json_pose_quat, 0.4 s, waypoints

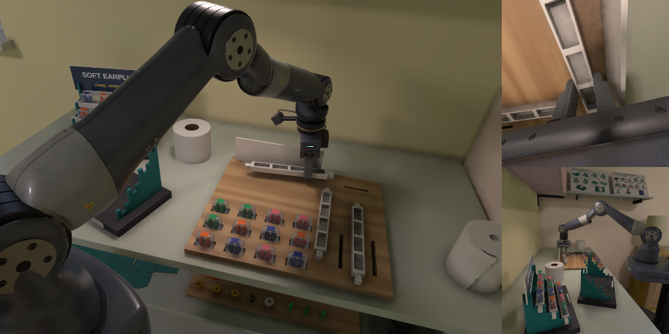R 686 -144 795, 4 -8 -100, 92 40 1, 24. Base. Camera -40 -365 1320, 72 39 -58, 50 -86 5
{"arm": {"position": [0.686, -0.144, 0.795], "rotation": [0.038, 0.546, 0.836, -0.021], "gripper": 0.024}, "base": [0.000, 0.000, 0.000]}

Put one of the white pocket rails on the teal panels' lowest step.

{"arm": {"position": [0.677, -0.133, 0.883], "rotation": [0.039, 0.552, 0.833, -0.021], "gripper": 0.021}}
